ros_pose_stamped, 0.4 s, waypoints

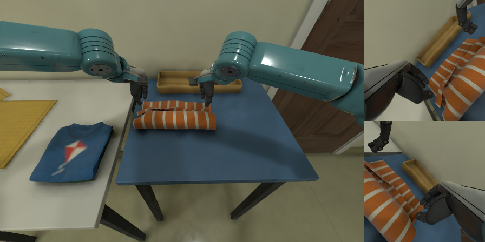R 635 -72 82, 0 -1 -100, 99 14 0, 22, tips 15 28 125, 21 65 125, 4 65 126. L 632 145 86, -1 0 -100, -99 14 1, 19, tips 15 -30 125, 21 -63 125, 4 -63 126. Base. Head 1 48. Camera 229 1 423, 67 1 -74, 2 -100 0
right_pose: {position: {x: 0.6351, y: -0.0721, z: 0.0824}, orientation: {x: 0.656, y: 0.755, z: -0.003, w: 0.001}}
right_gripper: {position: 0.0219}
right_thumb: {thumb_x: 0.0149, thumb_y: 0.0282, thumb_z: 0.1248}
right_index: {index_x: 0.0209, index_y: 0.0652, index_z: 0.1255}
right_middle: {middle_x: 0.0037, middle_y: 0.0650, middle_z: 0.1256}
left_pose: {position: {x: 0.6315, y: 0.1451, z: 0.0865}, orientation: {x: 0.657, y: -0.754, z: -0.002, w: 0.002}}
left_gripper: {position: 0.0186}
left_thumb: {thumb_x: 0.0149, thumb_y: -0.0298, thumb_z: 0.1246}
left_index: {index_x: 0.0211, index_y: -0.0633, index_z: 0.1254}
left_middle: {middle_x: 0.0040, middle_y: -0.0634, middle_z: 0.1255}
base: {forward: 0.0000, left: 0.0000, turn_left: 0.000}
head: {pan: 0.018, tilt: 0.839}

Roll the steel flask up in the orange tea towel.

right_pose: {position: {x: 0.6010, y: -0.0452, z: 0.0987}, orientation: {x: 0.648, y: 0.759, z: 0.041, w: 0.041}}
right_gripper: {position: 0.0315}
right_thumb: {thumb_x: 0.0149, thumb_y: 0.0234, thumb_z: 0.1248}
right_index: {index_x: 0.0211, index_y: 0.0700, index_z: 0.1255}
right_middle: {middle_x: 0.0038, middle_y: 0.0699, middle_z: 0.1257}
left_pose: {position: {x: 0.5841, y: 0.2003, z: 0.1133}, orientation: {x: 0.657, y: -0.754, z: -0.003, w: 0.002}}
left_gripper: {position: 0.0336}
left_thumb: {thumb_x: 0.0149, thumb_y: -0.0223, thumb_z: 0.1244}
left_index: {index_x: 0.0211, index_y: -0.0712, index_z: 0.1253}
left_middle: {middle_x: 0.0041, middle_y: -0.0713, middle_z: 0.1253}
